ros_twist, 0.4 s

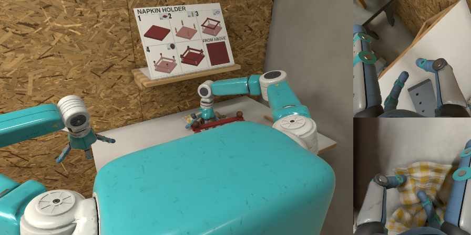R 550 -325 12, 0 1 -100, 88 -48 -1, 31, tips 0 -22 123, 96 0 109, 0 23 122, -96 0 109. L 439 222 145, 41 1 -91, 91 10 41, 23, tips 0 18 123, 90 0 114, 0 -18 123, -92 0 112. Base. Camera -248 178 603, 80 -35 -49, -42 -91 -4

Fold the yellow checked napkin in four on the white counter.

right_twist: {linear: {x: 0.000, y: 0.000, z: 0.000}, angular: {x: 0.00, y: 0.00, z: 0.00}}
right_gripper: {position: 0.019}
right_thumb: {thumb_x: 0.000, thumb_y: 0.014, thumb_z: -0.001}
right_index: {index_x: 0.000, index_y: 0.000, index_z: 0.000}
right_middle: {middle_x: 0.000, middle_y: -0.011, middle_z: -0.001}
right_ring: {ring_x: 0.000, ring_y: 0.000, ring_z: 0.000}
left_twist: {linear: {x: 0.000, y: 0.000, z: 0.000}, angular: {x: 0.00, y: 0.00, z: 0.00}}
left_gripper: {position: 0.023}
left_thumb: {thumb_x: 0.000, thumb_y: 0.000, thumb_z: 0.000}
left_index: {index_x: 0.000, index_y: 0.000, index_z: 0.000}
left_middle: {middle_x: 0.000, middle_y: 0.000, middle_z: 0.000}
left_ring: {ring_x: 0.000, ring_y: 0.000, ring_z: 0.000}
cmd_vel: {linear: {x: 0.000, y: 0.000}, angular: {z: 0.000}}
